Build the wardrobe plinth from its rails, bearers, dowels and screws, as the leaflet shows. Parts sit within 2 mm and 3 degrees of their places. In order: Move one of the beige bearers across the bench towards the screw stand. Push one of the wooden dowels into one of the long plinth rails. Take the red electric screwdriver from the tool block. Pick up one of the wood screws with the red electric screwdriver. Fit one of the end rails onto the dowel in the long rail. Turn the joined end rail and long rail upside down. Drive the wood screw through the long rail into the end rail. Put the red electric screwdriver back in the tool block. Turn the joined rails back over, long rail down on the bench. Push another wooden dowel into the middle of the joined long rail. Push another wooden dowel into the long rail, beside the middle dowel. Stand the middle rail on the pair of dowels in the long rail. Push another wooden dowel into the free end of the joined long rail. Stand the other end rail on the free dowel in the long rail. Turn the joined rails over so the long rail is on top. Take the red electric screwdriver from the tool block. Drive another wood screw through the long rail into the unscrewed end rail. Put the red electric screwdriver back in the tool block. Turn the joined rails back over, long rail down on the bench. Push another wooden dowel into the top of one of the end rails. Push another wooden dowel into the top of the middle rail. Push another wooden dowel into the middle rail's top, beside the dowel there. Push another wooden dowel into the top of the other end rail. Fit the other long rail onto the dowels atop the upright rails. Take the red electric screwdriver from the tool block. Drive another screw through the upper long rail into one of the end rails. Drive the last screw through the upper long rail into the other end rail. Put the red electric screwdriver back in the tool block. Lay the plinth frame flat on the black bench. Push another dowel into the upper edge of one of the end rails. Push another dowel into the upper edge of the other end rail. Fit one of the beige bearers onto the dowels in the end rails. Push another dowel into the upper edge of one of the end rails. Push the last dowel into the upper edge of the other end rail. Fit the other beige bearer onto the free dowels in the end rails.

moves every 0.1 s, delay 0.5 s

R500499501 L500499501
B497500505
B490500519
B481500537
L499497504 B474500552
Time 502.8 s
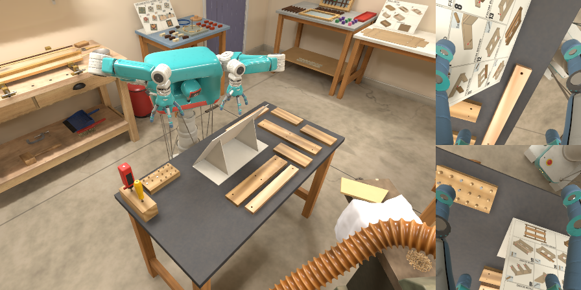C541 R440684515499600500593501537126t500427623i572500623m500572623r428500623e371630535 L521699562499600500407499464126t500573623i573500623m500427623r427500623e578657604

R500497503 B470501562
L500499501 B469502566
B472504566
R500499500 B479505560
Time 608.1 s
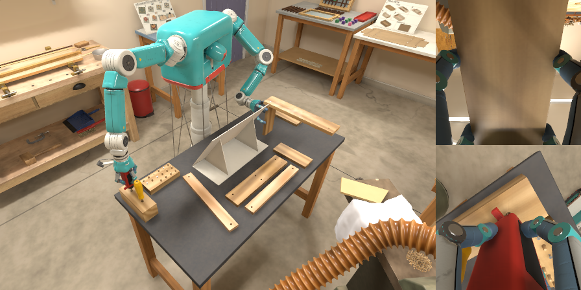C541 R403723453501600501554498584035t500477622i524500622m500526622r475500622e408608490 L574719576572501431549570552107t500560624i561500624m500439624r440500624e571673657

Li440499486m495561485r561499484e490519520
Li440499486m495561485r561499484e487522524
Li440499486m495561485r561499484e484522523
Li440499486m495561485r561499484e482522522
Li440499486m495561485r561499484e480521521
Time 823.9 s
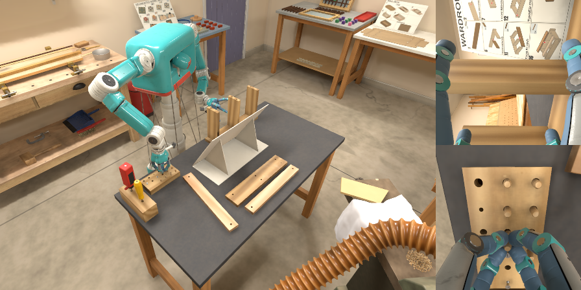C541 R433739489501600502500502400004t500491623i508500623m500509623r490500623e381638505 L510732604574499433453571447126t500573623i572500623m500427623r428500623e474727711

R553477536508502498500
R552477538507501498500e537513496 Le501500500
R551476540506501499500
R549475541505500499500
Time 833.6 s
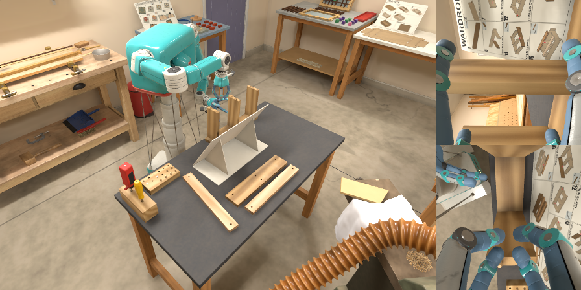C541 R501692570501600500500500400017t500485623i517500624m500516623r484500623e454640521 L510732604574499433453571447126t500573623i572500623m500427623r427500623e474727711

R460519452
R461520452500499500500
R461522453
R461525453
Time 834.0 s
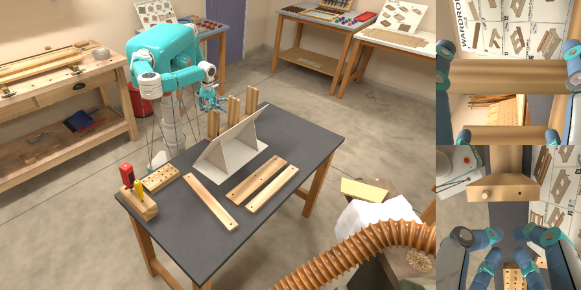C541 R481698546501600500500500400020t500484623i517500623m500517623r483500624e422639504 L510732604574499433453571447126t500573623i572500623m500427623r428500623e474727711

R462527454
R462529455
R463530456499500500500
R465530458
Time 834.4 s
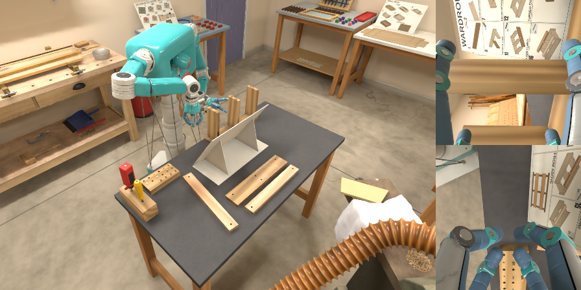C541 R466706528501600501501501400020t500484623i517500623m500517623r483500624e403637502 L510732604574499433453571447126t500573623i572500623m500427623r428500623e474727711

R468529461
R475523469
R482516479
R490507490
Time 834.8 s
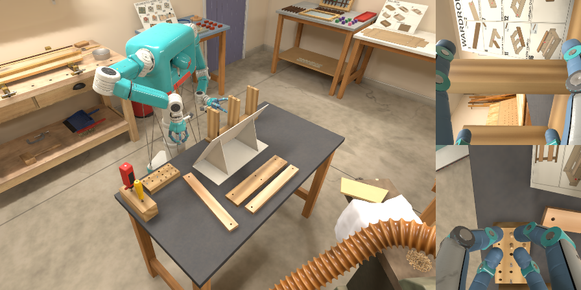C541 R447720507500600501501501400020t500484623i517500623m500517623r483500624e383633505 L510732604574499433453571447126t500573623i572500623m500427623r428500623e474727711

R496501497
hold
hold
R500509500
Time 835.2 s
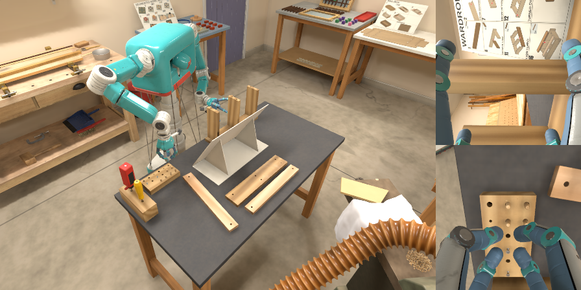C541 R437730494500600501501501400020t500484623i517500623m500517623r483500624e381633506 L510732604574499433453571447126t500573623i572500623m500427623r428500623e474727711

R500520501
R500528501
R500531500e514518494
R499528500
R500520500
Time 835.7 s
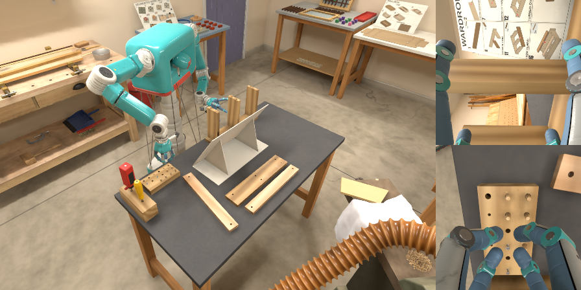C541 R436731492500600501501501400020t500484623i517500623m500517623r483500624e381634506 L510732604574499433453571447126t500573623i572500623m500427623r428500623e474727711

R499511501
R500503501
hold
hold
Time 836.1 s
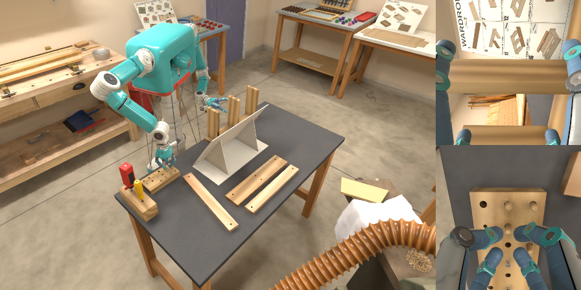C541 R436744492500600501501501400020t500484623i517500623m500517623r483500624e385641503 L510732604574499433453571447126t500573623i572500623m500427623r427500623e474726711

Rt500505500i496500500m500495500r506500499
R500500500
Rt500505500i496500500m500495500r505500500
R499501500t500505500i495500500m500495500r505500500
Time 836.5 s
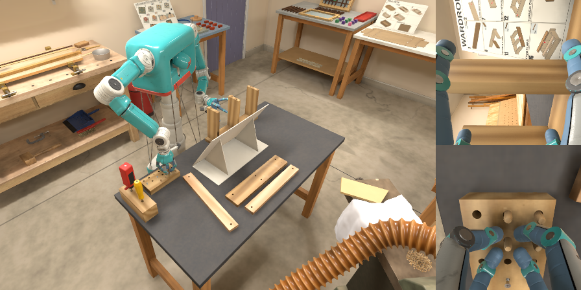C541 R436748492500600501501501400020t500484623i517500623m500517623r483500623e386644503 L510732604574499433453571447126t500573623i572500623m500427623r427500623e474726711

Rt500505500m500495500r505500500
R499499501t500505500i495500500m500495500r505500500
R500488501t500500499i495500500m500499500r501500500
R501473501t500499499i495500500m500500499
R508460508t500507496i493500496m500491495r509500495
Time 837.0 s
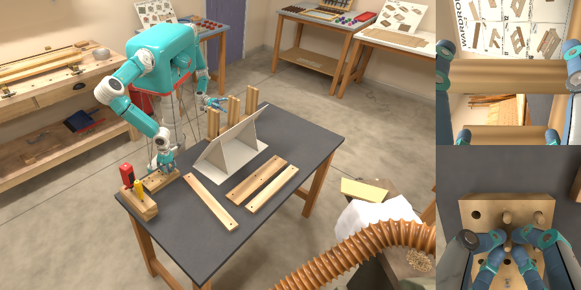C541 R436749492500600501501501400011t500488623i513500623m500513623r488500623e386644503 L510732604574499433453571447126t500573623i572500623m500427623r427500623e474726711

R516455518t500512494i486500491m500484491r516500491
R526457528t500515492i481500486m500478487r522500486
R533461535
R536464539i483500489m500479487
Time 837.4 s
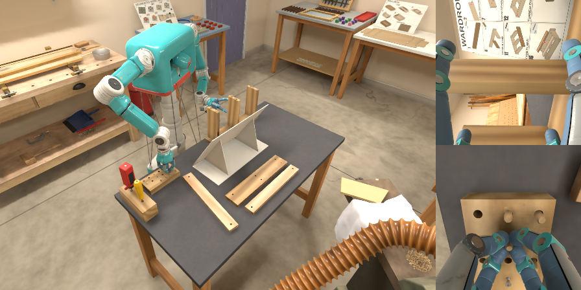C541 R436745492500600501501501400006t500491624i509500624m500510624r490500624e385640504 L510732604574499433453571447126t500573623i572500623m500427623r428500623e474726711

R536465540
R537467540
R537468541501501500500e535505496
R538470542e540503497
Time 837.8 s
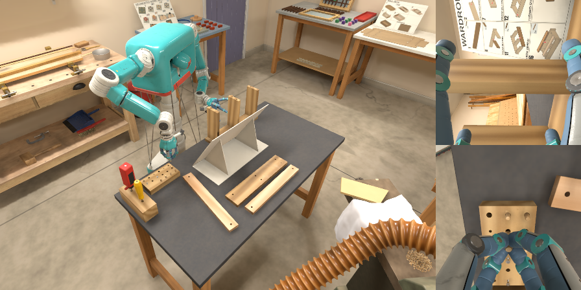C541 R442729499500600500501500400002t500493623i507500623m500509623r491500623e383635505 L510732604574499433453571447126t500573623i572500623m500427623r428500623e474726711

R538471543e545505499
R539473543
R539475543
R540476544
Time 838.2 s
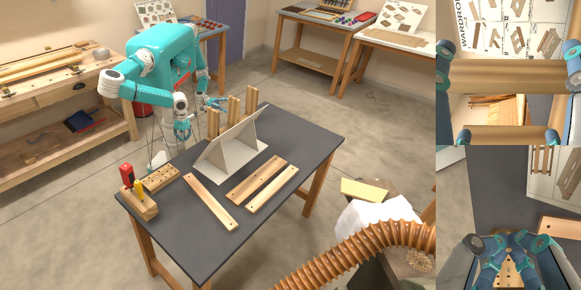C541 R460713518500600500501500400002t500493623i507500622m500509623r491500623e396637503 L510732604574499433453571447126t500573623i572500623m500427623r428500623e474727711

R540478545i484501489m500479486r521501486
R540479545
R540481545i485501490r521501486
R540484545e552496532
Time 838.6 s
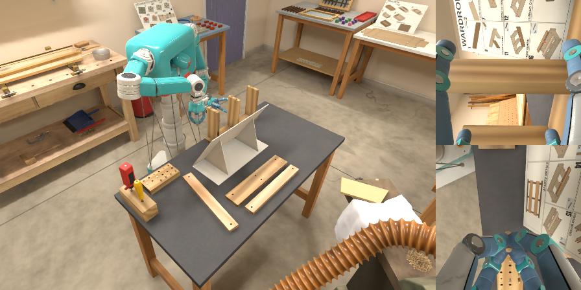C541 R477701536500600500500500400002t500493623i507500622m500509623r491500623e417639503 L510732604574499433453571447126t500573623i572500623m500427623r428500623e474727711

R541487546e550495537
R541489546e546494541
R541493546e543497545
R538499543
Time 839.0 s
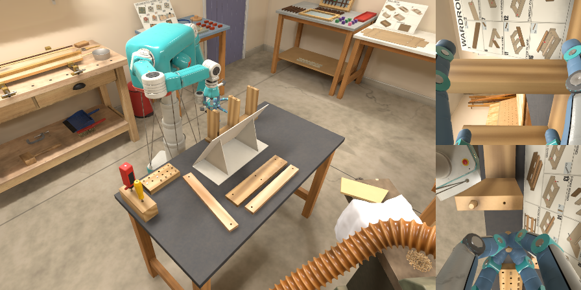C541 R495692555500600500500500400002t500493623i507500622m500509623r491500623e442639512 L510732604574499433453571447126t500573623i572500623m500427623r428500623e474727711

R533505537t500514492i485501491r521501487
R520513523i485501491r521501487
R508518510i485501491r521501487
R501513502t500514491i485501490r521501486
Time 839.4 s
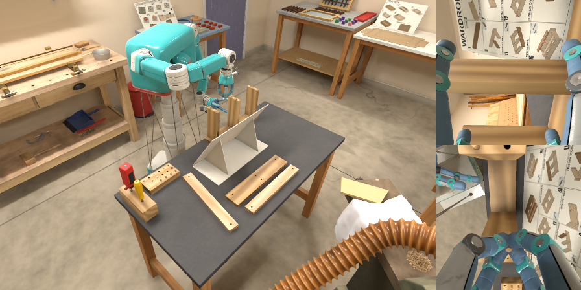C541 R512687573500600501500501400002t500493623i507500622m500509623r491500623e458637525 L510732604574499433453571447126t500573623i572500623m500427623r427500623e474727711

R500504501i485502490r521501486
Ri485502490r521502486
Ri485502490r521502486
R499499499499500500500i485502491m500478486r521502486
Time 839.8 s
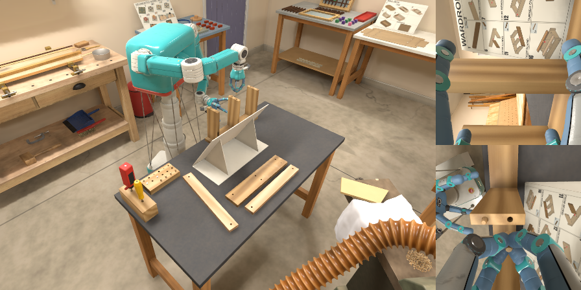C541 R526691588500600501500501400002t500494623i507500623m500509623r492500623e471640542 L511732604574499433453570447126t500573623i572500623m500427623r427500623e474727711

R499503499497500501500i485502491r521502486
R499507499496500501500i486502491r521502486
R499508499i485502491r521502486
R498508499i486502491m500478485r521502486
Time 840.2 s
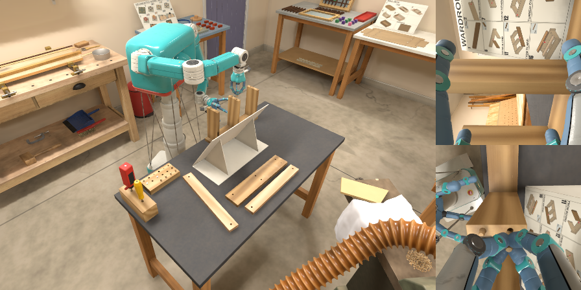C541 R527694589500600501500501400002t500494623i507500622m500509623r492500623e471641542 L510732604574499433453571447126t500573623i572500623m500427623r427500623e474727711

R498508500i486502491r521502486
R499507500i486502491r521502486
Ri486502491r520502486
Ri486502492r520502487
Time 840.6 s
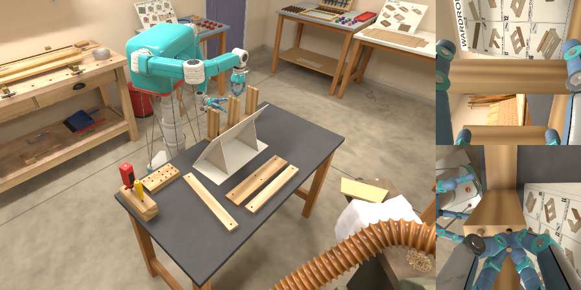C541 R526695588499600497500497400002t500494623i507500623m500509623r492500623e472642543 L510732604574499433453571447126t500573623i572500623m500427623r427500623e474727711

Ri486503492r520502487
Ri486503492r520503487
Rt500511494i489502494m500483490r515502491
R500500501t500504498i496501498m500494497r506501497
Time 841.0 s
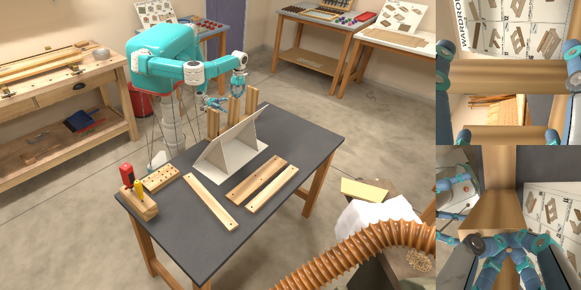C541 R526698588500600497500497400002t500494623i507500622m500509623r492500623e472643543 L510732604574499433453571447126t500573623i572500623m500427623r427500623e474727711

R500495501500500501500t500499500i501500500m500501500r499500500
R499491500t500498500i502500500m500502500r498500500
R499487500t500497499i503500499m500502499r498500499
R499487500t500496499i504500499m500503499r497500499
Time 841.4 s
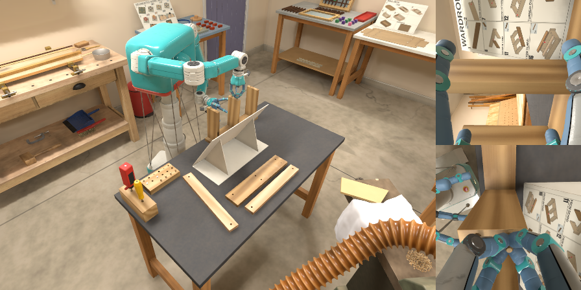C541 R526698588500600497500497400002t500494623i507500622m500509623r492500623e472643543 L510732604574499433453571447126t500573623i572500623m500427623r427500623e474727711

R500490501t500496500i503500500r497500500
R500494501i503500501m500502500
Rt500498500
R499498500t500499500
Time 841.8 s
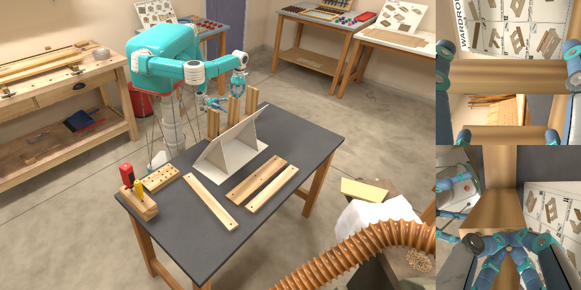C541 R526697588499600497500497400006t500492623i509500623m500511624r489500624e472642543 L511733604574499433453571447126t500573623i572500623m500427623r427500623e474727711

hold
Rt500503500i497500500m500496500r504500500
R499500499i496500500r505500500
R499500498501500499500t500504500i496500500m500495500r505500500
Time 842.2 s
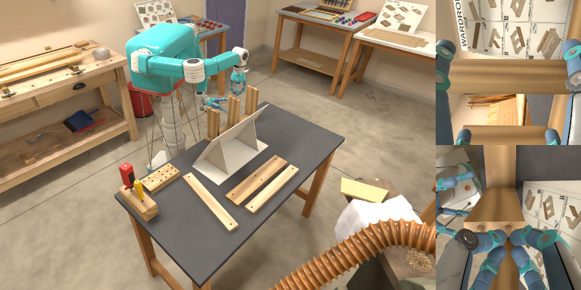C541 R526693588499600497500497400012t500488623i512500622m500514623r487500623e472640543 L510732604574499433453571447126t500573623i572500623m500427623r427500623e474727711

R499500498t500504501i496500500m500495500r505500500
R499500499501500500500t500504501i495500500m500495500r505500500
R499501499501500500500t500505500i495500500m500495500r506500500
R499500498502500499500t500505500i494500500m500494500
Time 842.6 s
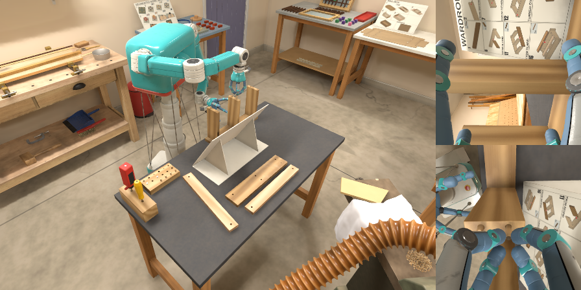C541 R526693588499600497500497400011t500488623i512500623m500513623r488500623e472640543 L510732604574499433453571447126t500573623i572500623m500427623r428500623e474727711

R499500498t500505497i494500497m500493497r507500496
R499501498501500500500t500507496i491500495m500491495r510500494
R499504499m500491495r510500495
R499507500t500507497
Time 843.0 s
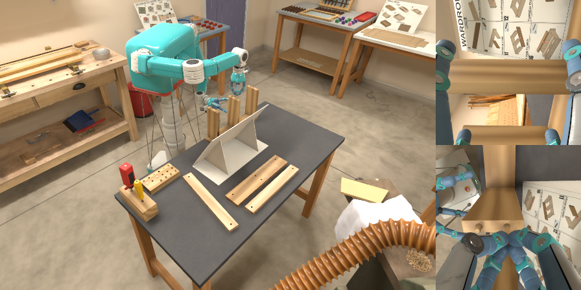C541 R526694587499600498500498400003t500492624i508500624m500508624r492500624e471641542 L510732604574499433453571447126t500573623i572500623m500427623r427500623e474727711

R499510500i492500496
R499514500t500519488i474500482m500474481r527500480
R499517499t500529476i461500462m500461461r541500459
R499519498t500528478i462500464m500462463r542500462
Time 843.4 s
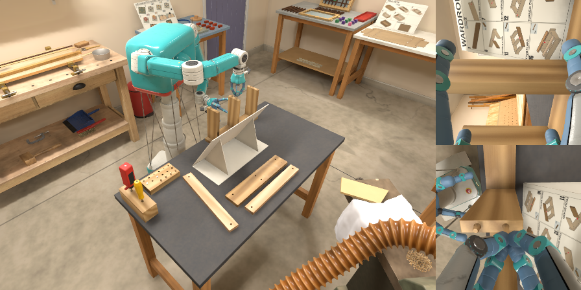C541 R526695586500600500500500400001t500493624i507500624m500507625r493500625e471642541 L510732604574499433453571447126t500573623i572500623m500427623r427500623e474727711

R499520497t500523483i467500471m500467471r537500470
R499521497t500519488i471500478m500472478r532500477
R499521497t500515491i476500484m500477484r527500483
Rt500511494i482500489m500483489r521500488
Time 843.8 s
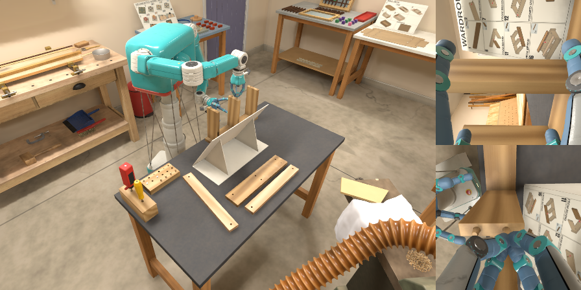C541 R526696587501600501500501400000t500495623i507500624m500506624r494500625e470643540 L510732604574499433453571447126t500573623i572500623m500427623r427500623e474727711

Rt500506498i488500494m500489494r515500493
Ri488500494r514500493
hold
R500520496
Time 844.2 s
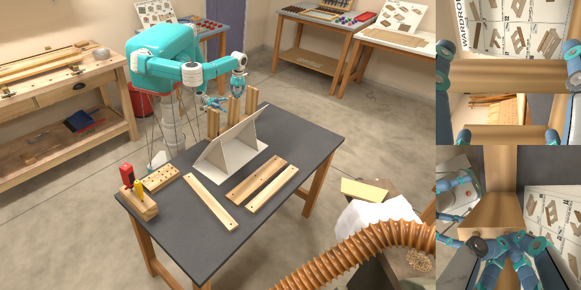C541 R526698587502600501500501400000t500497622i506500624m500505623r494500625e470644540 L510732604574499433453571447126t500573623i572500623m500427623r428500623e474727711

R500522496
R499524496
R499525496
R500524496
R500523496499500502500
hold
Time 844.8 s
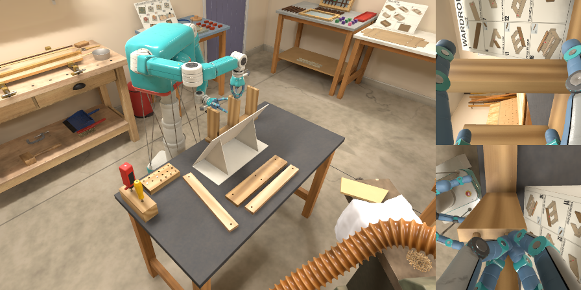C541 R526699587502600501501501400000t500498622i508500625m500507624r493500626e471644540 L510732604574499433453571447126t500573623i572500623m500427623r427500623e474727711

hold
R499510495t500502499i493500497m500494497r507500497
R497497492t500500501i499500500m500499500r501500500
R489484485t500500499i501500500m500502500r498500499
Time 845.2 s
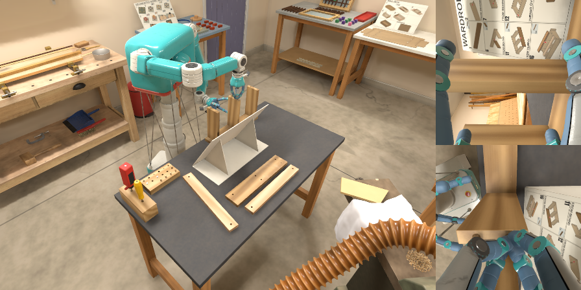C541 R526699587502600501501501400000t500498622i508500625m500507624r494500626e471645540 L510732604574499433453571447126t500573623i572500623m500427623r427500623e474727711

R478474476t500500498i503500499m500503500r497500498
R466478466t500494498i506500498m500507499r492500497
R458490457t500490500i508500498m500509499r491500498
R454500451t500490501
R453506450i504500500r496500500
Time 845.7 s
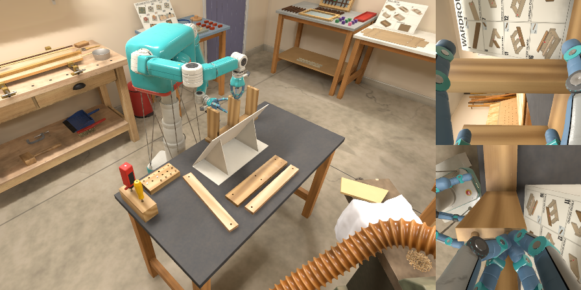C541 R525698586500600501501501400000t500494624i509500626m500507625r493500627e469643538 L511733604574499433453570447126t500573623i572500623m500427623r427500623e474727711

R453510452i501500500m500502500
R454513452r500500499
R455516452
R455518453
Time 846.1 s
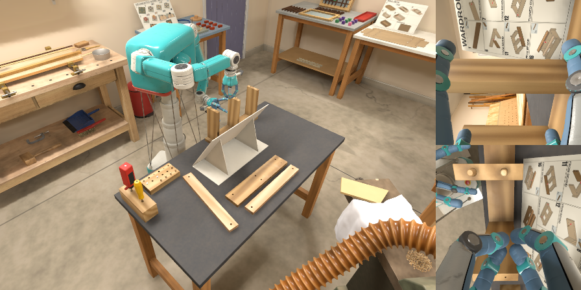C541 R510691569501600500501500400012t500488622i515500623m500514623r485500624e452639520 L511732604574499433453571447126t500573623i572500623m500427623r427500623e474727711

R455521453
R456523453
R457526454
R457528455
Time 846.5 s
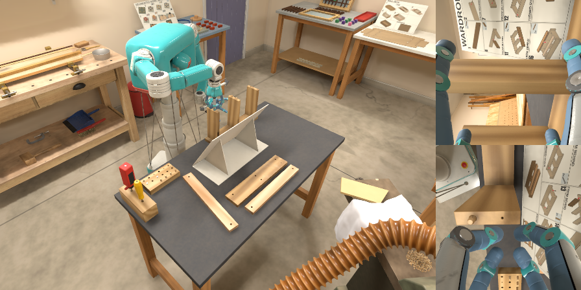C541 R490697548501600500501500400020t500484623i517500623m500517623r483500623e427640506 L510732604574499433453571447126t500573623i572500623m500427623r428500623e474727711

R458530456
R459532457
R461533458
R464532461
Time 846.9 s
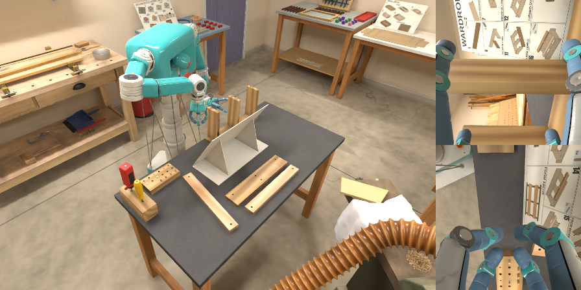C541 R470706528500600500501500400020t500484623i517500623m500517623r483500623e402639502 L510732604574499433453571447126t500573623i572500623m500427623r427500623e474727711

R471526470
R479518479
R489509489
R496502497
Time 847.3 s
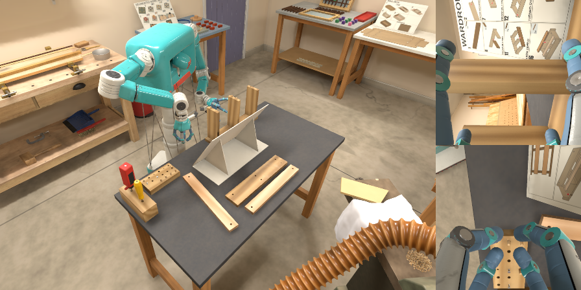C541 R452720509500600501501501400020t500484623i517500623m500517623r483500623e386636504 L510732604574499433453571447126t500573623i572500623m500427623r427500623e474727711

hold
hold
hold
hold
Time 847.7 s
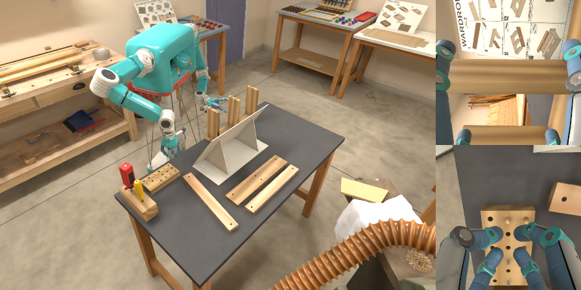C541 R442730498500600501501501400020t500484623i517500623m500517623r483500623e383636505 L510732604574499433453571447126t500573623i572500623m500427623r427500623e474727711

hold
R501499501
hold
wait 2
R499509500
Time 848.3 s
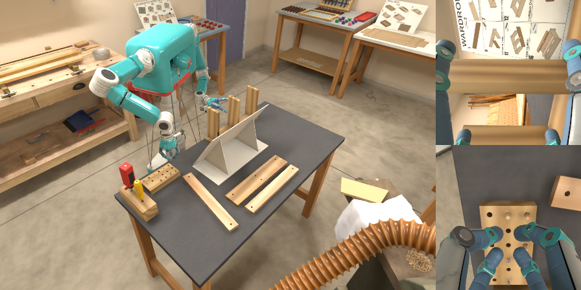C541 R441731498500600501501501400020t500484623i517500623m500517623r483500623e383636505 L510732604574499433453571447126t500573623i572500623m500427623r427500623e474727711

R499520500e508507497
R499528501e513514495
R501530501
R499529501
R499522500
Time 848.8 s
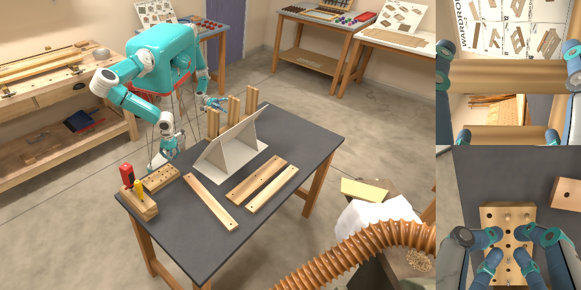C541 R441731498500600501501501400020t500484623i517500623m500517623r483500623e383637505 L510732604574499433453571447126t500573623i572500623m500427623r427500623e474727711

R499510500
R499502500
hold
hold
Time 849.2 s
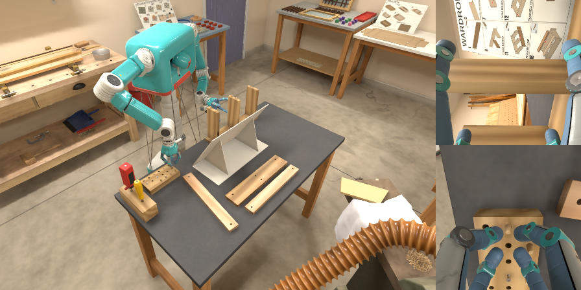C541 R441744498500600501501501400020t500484623i517500623m500517623r483500623e388643503 L510732604574499433453570447126t500573623i572500623m500427623r427500623e474726711

R500500500t500504500i495500500m500496500r504500500 L504488496501501503500
Rt500505500m500495500 L510475491503501507500
Rt500505500i494500500m500495500r505500500 L516462486505502511500e520496486
R499501501t500505500i494500500m500495500r505500500 L519454482507503514500e533489478
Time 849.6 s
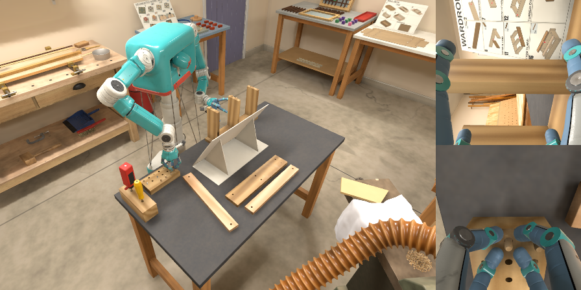C541 R441748498500600501500501400020t500484623i517500623m500517623r483500623e389645502 L510732604574499433453571447126t500573623i572500623m500427623r427500623e474726711

R499502501t500505500i494500500m500495500r505500500 L522452479510504516500e542480469
R499500500500499500500t500505500i494500500m500495500r505500500 L522455477514505519500e545471461
R499488500t500501500i494500500m500499500r501500500 L519462480518505521500e543466457
R499473501t500505497i493500496m500492496r507500496 L516468485521504521500e537463456
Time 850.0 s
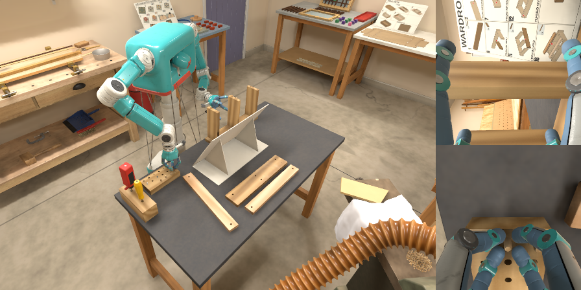C541 R441749498500600501501501400011t500488623i513500623m500513623r487500623e389646502 L514724600572509432445568451126t500573623i572500623m500427623r427500623e478725708

R502456508t500510494i486500490m500485491r515500491 L512473493523503520500e530461458
R504445518t500514491i481500485m500479486r521500486 L507476499523503520500e523460461
R506442527500499500500t500512492i484500488 L502478505524501519500
R508444533501498500500t500510493i486500491 L497479510524500518500
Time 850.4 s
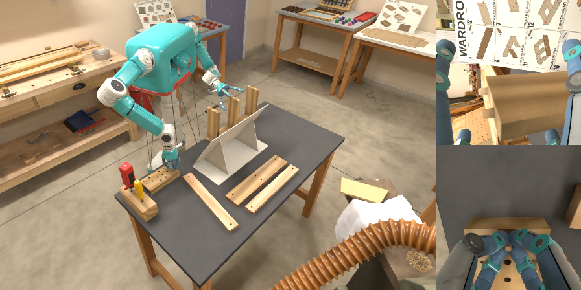C541 R441747498500600500501500400005t500491624i508500625m500510624r490500624e388644503 L524706591561541433426559468126t500573623i573500623m500427623r427500623e497714692

R508449532501498500500t500511493i485500490m499483489 L492481513522499517500
R507455528t500511493m499485490 L488485513518499515500e519461488
R507457527500499500500i485500490m499485490 L485488513517498515500e532449502
R508452532501498500500m499484490 L479495517517496516500e530449507
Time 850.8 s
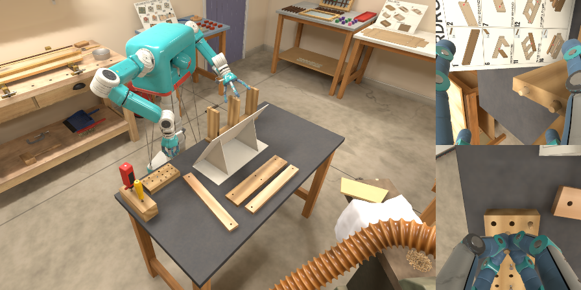C541 R443726505500600500502500400000t500494622i504500621m500507622r488500624e382633506 L527696590542577452410542489126t500573623i573500623m500427623r427500623e507696675

R509448538501497500500m498484490r523499485 L472503518517496518500e518462505
R510448543m498484490r523499485 L473506515514496516500e509477502
R511451546501498501500m498484490r523499485 L479506511509497511500e504490501
R512455549501497501500m498484490r523499485 L489504506504499506500
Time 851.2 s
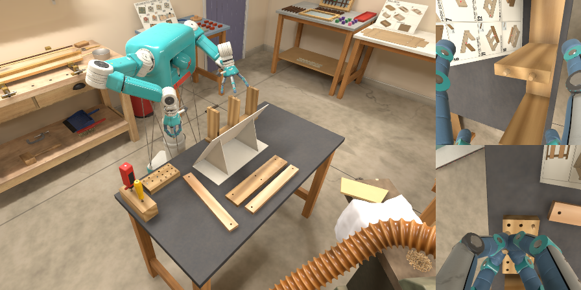C541 R446705517501600500504500400001t500493622i504500621m500508622r488500624e379627508 L522690596522595478402522498126t500573623i573500623m500427623r427500623e515678668

R513458553501496500500m498484490r523499485e547498493
R513462555501497500500m497484490r523498485e557496496
R513466558500497501500m497484490r523498485e567491502
R513473561500497501500m497484490r523498485
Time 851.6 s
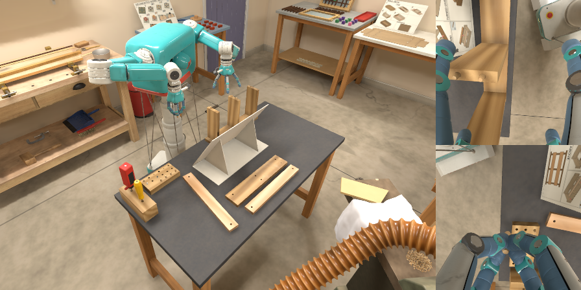C541 R450684535500600500508500400001t500493622i504500621m500508622r488500624e384625507 L511692603502600499400502495126t500573623i573500623m500427623r427500623e520667669

R514480563500497501500m497484491r523498485
R514487564501496500500m497484491r523498485
R514495565501496500500m496485491r523498485e568486539
R514505564500497500500m496486491r524497485e563489545
